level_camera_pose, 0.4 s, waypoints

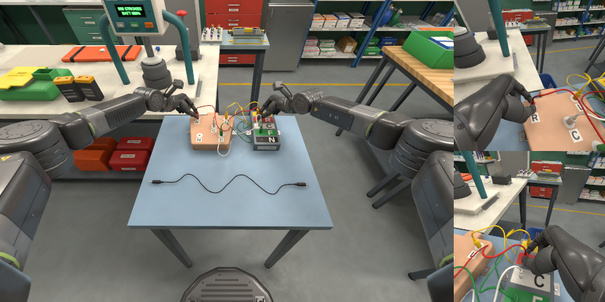R 138 493 609, -56 82 7, 10 -2 99, 0, tips 17 35 124, 17 55 125, 7 44 64, -10 42 56, -22 41 51. L -128 492 615, 57 82 6, 9 1 -100, 0, tips 15 -37 124, 16 -57 125, 6 -44 63, -10 -41 57, -21 -41 52. Base. Head 0 49. Camera 557, 0 76 65, 100 0 0
R534623402444582507510498599000t500500500i500500500m500500500r500500500l500500500 L468623404557582506509501400000t500500500i500500500m500500500r500500500l500500500 B500500500 E500500

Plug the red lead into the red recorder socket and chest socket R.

Rt502521492i503480491m500501499r500502499l500501499 Lt504472487i505527486m500499499r500499499l500498499 E499500
